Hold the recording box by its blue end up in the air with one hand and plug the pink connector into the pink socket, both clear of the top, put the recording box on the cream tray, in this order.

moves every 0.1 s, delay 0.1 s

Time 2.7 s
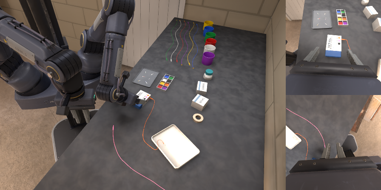C545 R449635351500600499400500494020e384559391 L492669413540571558582500443092e480566426

L499511501
L499519502
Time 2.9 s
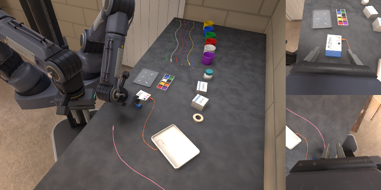C545 R449635351500600499400500494020e384559391 L492670412540571558582500443092e480567424

L499524501
L499521501
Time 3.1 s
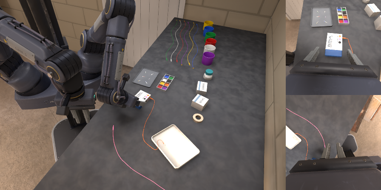C545 R449635351500600499400500494020e384559391 L492675413540571558582500443092e481570421

L499513501
hold
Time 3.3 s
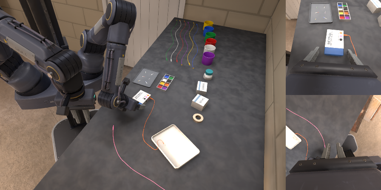C545 R449635351500600500400500494020e384559391 L492679413540571558582500443092e481572420

L499501500
L499499500500500500460
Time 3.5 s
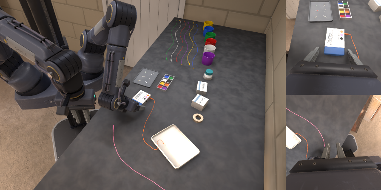C545 R449635351500600499400500494020e384559391 L492680413540571558582500443092e481573419

L499499500500500500460
L499499501500501500460
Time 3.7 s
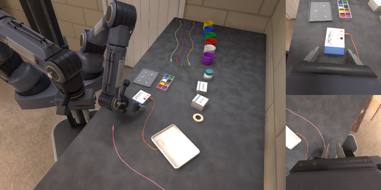C545 R449635351500600499400500494020e384559391 L492680413540571558582500443092e481573419

L499499501500501499460
L499499500500500499460
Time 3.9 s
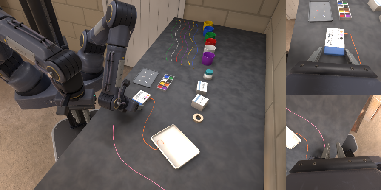C545 R449635351500600500400500494020e384559391 L492680413541571558582500442068e481573419

L499500501500499500490
L499500501500500500490
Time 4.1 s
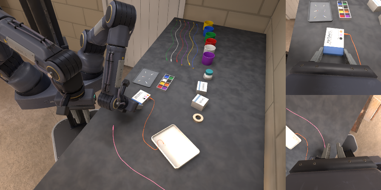C545 R449635351500600499400500494020e384559391 L492680413541570558582500442065e481573419

L499500501500500500490
hold
hold
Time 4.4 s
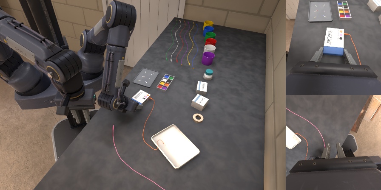C545 R449635351500600500400500494020e384559391 L492680413541570558582500442065e481573419

hold
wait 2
L498493500
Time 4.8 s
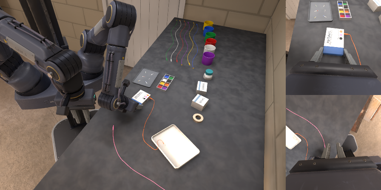C545 R449635351500600500400500494020e384559391 L492680413541570558582500442065e481573419

L497485500500502500500
L493479501500508500500
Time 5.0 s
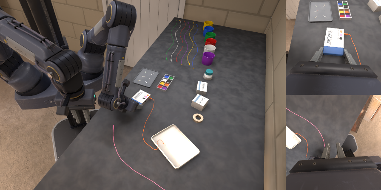C545 R449635351500600500400500494020e384559391 L491679413541571558582500443065e481572419

R499500501 L488477501500515499500
R501505505 L482480500500522499500
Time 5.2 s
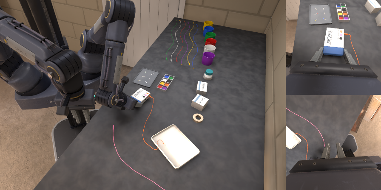C545 R450635351500600500400500494020e384559391 L490674413545571554577500436065e477566423

R505512509 L478486499501526500500
R510524516 L477490498501527500500
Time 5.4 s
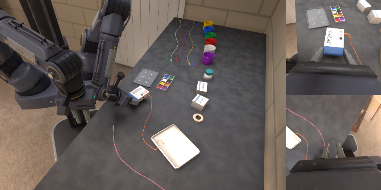C545 R450637353500600500400500494020e385559391 L485670413555571544563500422065e474563425

R514535522 L477490498500528500500e487490505
R517540527 L476490498500528500500
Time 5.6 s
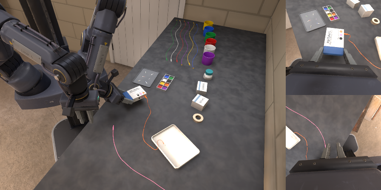C545 R452641355500600500400500494020e386560391 L482669412561570536550500414065e472562425

R518541528 L475490498500528500500
R517542528 L474490498500528500500
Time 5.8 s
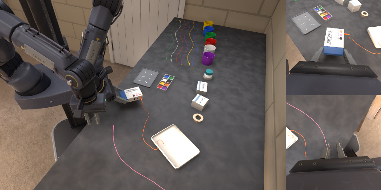C545 R456650361500600500400499494020e391562393 L477666412568571521530500405065e469559427

R517543528 L474489498500529499500
R516538525 L474490498500527499500
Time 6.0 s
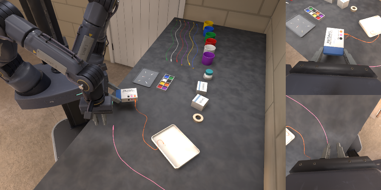C545 R461662368499600500400499494020e399567395 L470664411571571502503500400065e464556429

R513532521 L476491498501524500500
R508521514 L483493498501518500500
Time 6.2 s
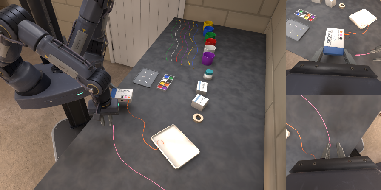C545 R465671373499600500400499494020e403571396 L464662410570570488483500401065e461554431

R504510507 L489496500500511500500
L494498500
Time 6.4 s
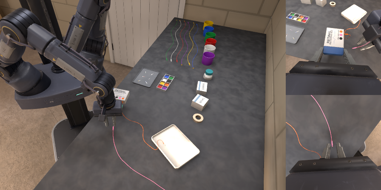C545 R466675376500600499400499494020e405572397 L461661410568570480471500404065e460553433

R499499501
hold
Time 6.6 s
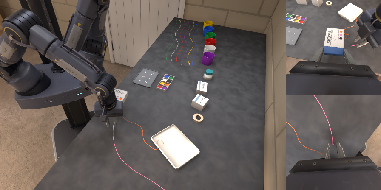C545 R467675376500600499400500494020e405572397 L460660410567571478469500405065e460553433

hold
R499507500
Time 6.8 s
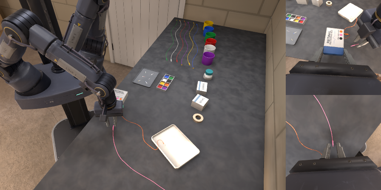C545 R467675376500600500400500494020e405572397 L460661410567571478469500405065e460553433

R499514499
R499518499
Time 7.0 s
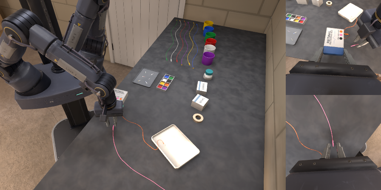C545 R467677376500600500400500494020e406574396 L460660410567571478469500405065e460553433

R499516499
R499510500
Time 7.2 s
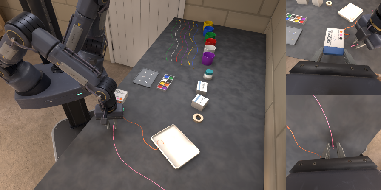C545 R467680376500600500400500494020e407575396 L460661410567571478469500405065e460553433

R499504501
hold
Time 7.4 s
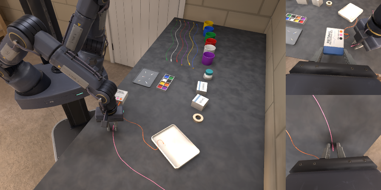C545 R467683376500600500400500494020e408576396 L460661410567571478469500405065e460553433

R499500501500500500480
hold
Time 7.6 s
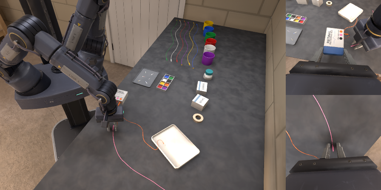C545 R467683376500600499400500494020e408576396 L460661410567571478469500405065e460553433

hold
hold
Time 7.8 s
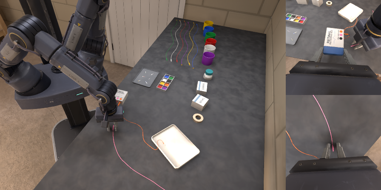C545 R467683376500600500400500494016e408576396 L460661410567571478469500405065e460553433

hold
L499499500499501499500
